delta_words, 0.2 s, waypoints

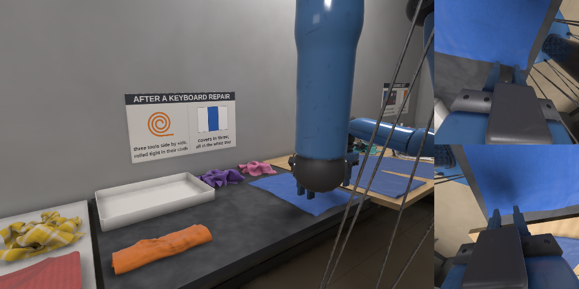R 466 331 839, 0 100 0, -50 0 87, 29. L 293 330 739, 0 100 0, 51 0 -86, 29. Base. Camera 388, -1 20 98, 100 4 0

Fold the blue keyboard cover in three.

R right 11 down 12 near 14 tipaway 0 L right 10 down 12 near 15 B500500500
